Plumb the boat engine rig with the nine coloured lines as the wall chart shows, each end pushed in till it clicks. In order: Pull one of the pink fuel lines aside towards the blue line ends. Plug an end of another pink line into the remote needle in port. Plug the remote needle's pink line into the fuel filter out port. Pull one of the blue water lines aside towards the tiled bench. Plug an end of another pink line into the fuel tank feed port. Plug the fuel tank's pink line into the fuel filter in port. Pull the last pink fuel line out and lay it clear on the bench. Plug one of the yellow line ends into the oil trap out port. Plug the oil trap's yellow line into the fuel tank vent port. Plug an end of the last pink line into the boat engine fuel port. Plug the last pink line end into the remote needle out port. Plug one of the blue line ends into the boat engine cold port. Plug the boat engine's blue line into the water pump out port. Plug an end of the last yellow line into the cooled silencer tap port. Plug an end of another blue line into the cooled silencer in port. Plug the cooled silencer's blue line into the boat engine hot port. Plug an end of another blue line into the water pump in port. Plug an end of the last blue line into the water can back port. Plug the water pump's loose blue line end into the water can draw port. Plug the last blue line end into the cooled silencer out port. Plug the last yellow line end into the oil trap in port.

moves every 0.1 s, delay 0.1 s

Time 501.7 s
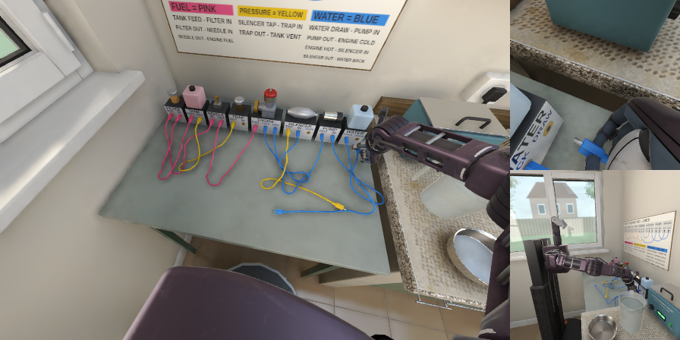C556 R589625358462576553583553484001t514530589i515549591m506537553r492536546l482535542e595554276 E523556

hold
Rt502510495
hold
R499498499
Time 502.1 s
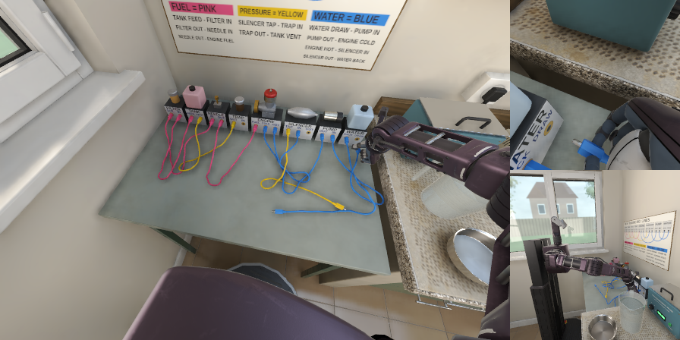C556 R589625358462576553583553484002t514529590i516550592m506538552r492536546l482535542e595554276 E523556

hold
hold
hold
R500500504501501500500
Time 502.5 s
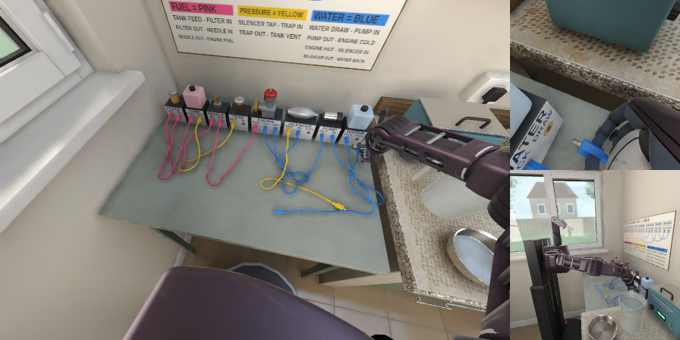C556 R589625358462576553583553484002t514529590i516549592m506538552r492536546l482535542e595554276 E523556

R501501509
R501502512501501500500
R501502512
R501501511
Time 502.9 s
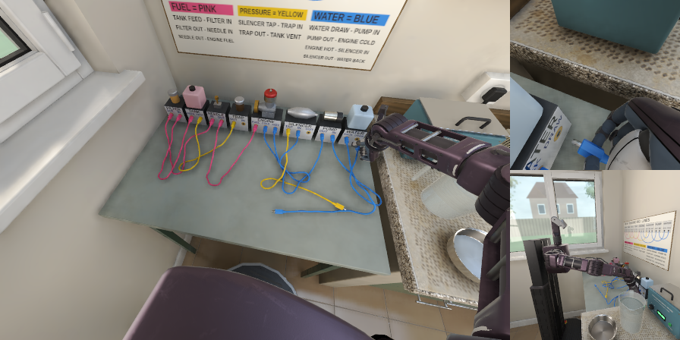C556 R590626362463575555583553484002t514529590i516549592m506538552r492536546l482535542e592556279 E523556

R502499510
R502497509
R502496506500501500500
R501496505500502500500
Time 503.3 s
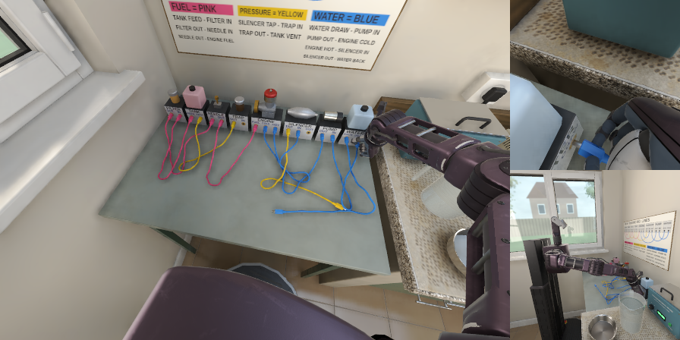C556 R591625365463575555583553483002t513529590i516550592m506538552r492536546l482535542e589557281 E523556

R501496506499503500500t504513493i502488493m500499501
R500497507499503500500t504515491i502486491
R500497508499502500500t505517490i503484490
R500498509t506519488i504482488
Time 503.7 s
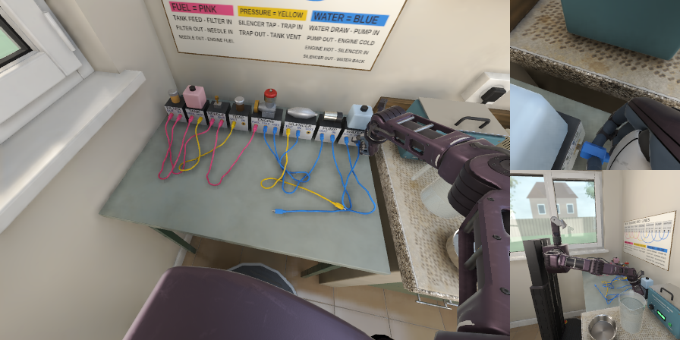C556 R591625367465576555582553480001t512530589i516550592m506538553r492536546l482535542e587558284 E523556

R500498510500501500500t506520487i504480485
Rt507521487i504479485
R499497508
hold
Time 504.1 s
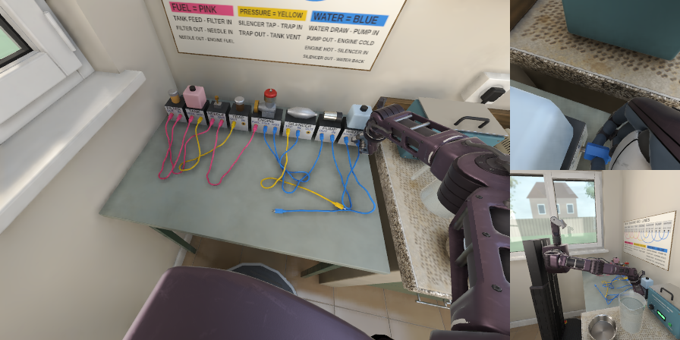C556 R592625368465576554582553478000t509531589i515550592m506537553r492536546l482535542e585559286 E523556

hold
R499498503
R499499500500500500500t508514493i503484490m500500502r500499501l500500501
R499499500t507502499i501496497m500499506r500498505l501499503
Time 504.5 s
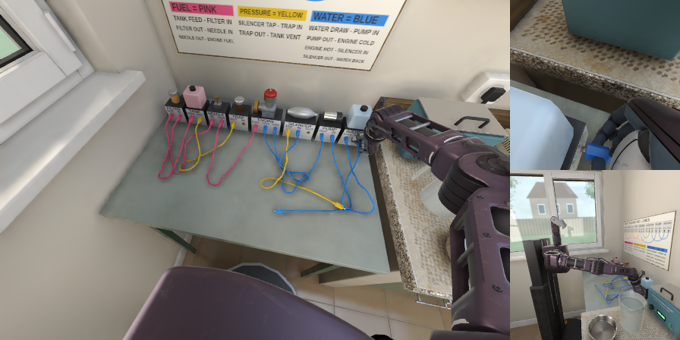C556 R592625368465576555582553478000t509531589i515550592m506537553r492536546l482535542e585559285 E523556

R499499500t505493502i499505500m500500507r500498508l501498506
R498499497t505492502i498506500l500499504
R497499492499499500500t503493501i498506500m500500502
R497499487498499500500t501497500i499502500m500500503r500500502l500500501
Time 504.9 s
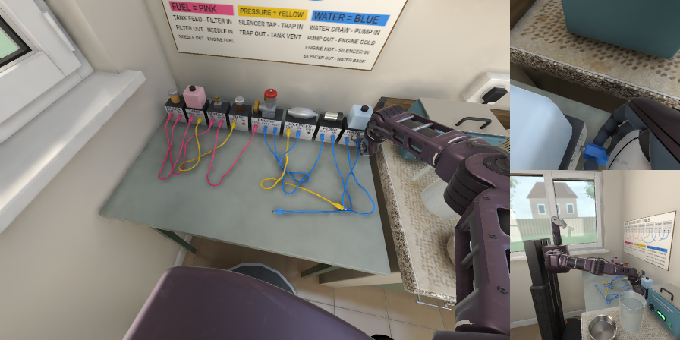C556 R591625366465577554582553478010t515523591i514555592m506537560r492534554l482534548e587557283 E523556

R497499487498499500500l500499503
R498499491t499501500i500499500
Rl500500501
Rt500501500
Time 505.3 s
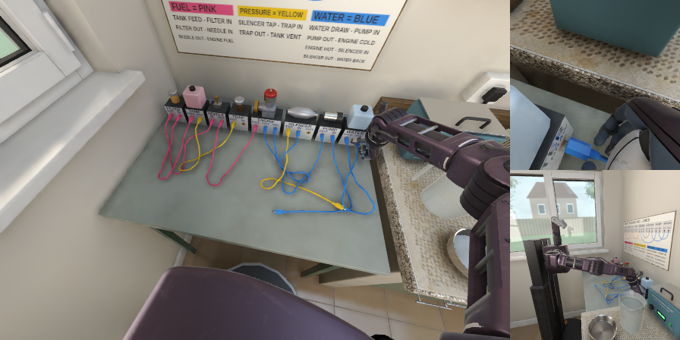C556 R591625362464577552582553477011t514523590i514556592m506537562r492534556l482533550e590556281 E523556

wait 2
Rt500504500i500495500
Ri501495500
Ri501495500
Rt500502500i501495500
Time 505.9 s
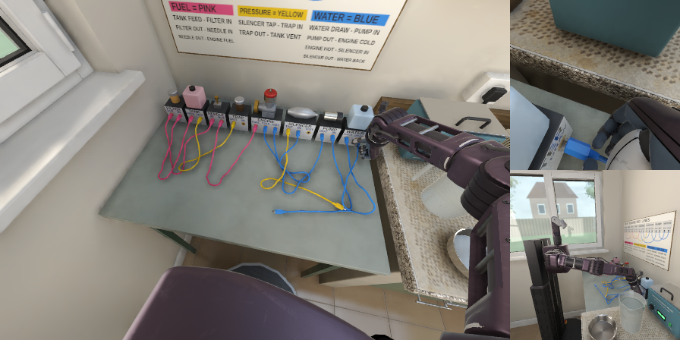C556 R591625362464577552582553477005t514527590i515551592m506537562r492534556l482533550e590556281 E523556

Ri500495500
Rt500497500i500495500
hold
Rt501504498i501497497m500500499r500500499
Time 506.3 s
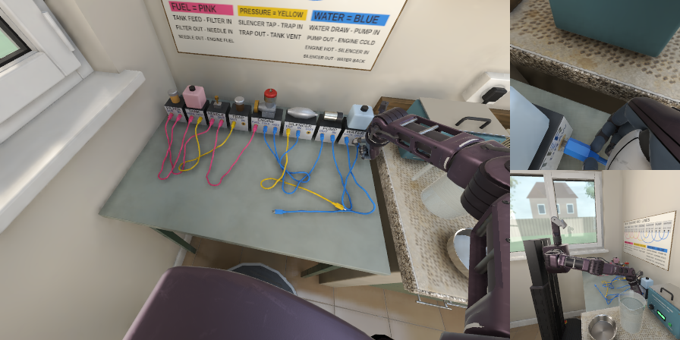C556 R591625362464578552582553477003t514526590i516546592m506537562r492534556l482533550e590556281 E523556

Rt501508497i501495496m500500497r500500497l501500498
Rt501509497i501494496
R498500500t500506498i501495497m500500497l501500498
R498501500m500500497r500500498l500500498
